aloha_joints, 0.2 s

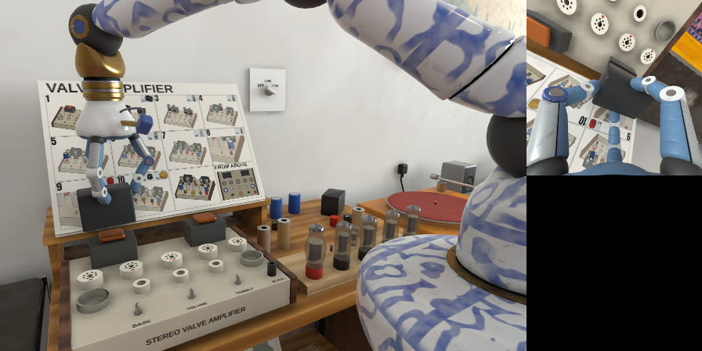R joints -40 48 7 60 -6 72 -44, 515 407 985, 0 0 -100, 0 100 0, 51, tips 0 -30 145, 30 17 146, -30 18 146. Torso joints 547. Base. Camera -84 456 1151, 84 -48 -25, -49 -87 1
[-0.696, 0.838, 0.120, 1.039, -0.109, 1.258, -0.763, 0.36, 0.000, -0.030, 0.145, 0.030, 0.017, 0.146, -0.030, 0.018, 0.146, 0.547, 0.000, 0.000, 0.000]

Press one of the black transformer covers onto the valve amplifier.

[-0.694, 0.837, 0.119, 1.055, -0.109, 1.237, -0.762, 0.26, 0.000, -0.003, 0.132, -0.014, -0.003, 0.118, 0.014, -0.002, 0.119, 0.547, 0.000, 0.000, 0.000]
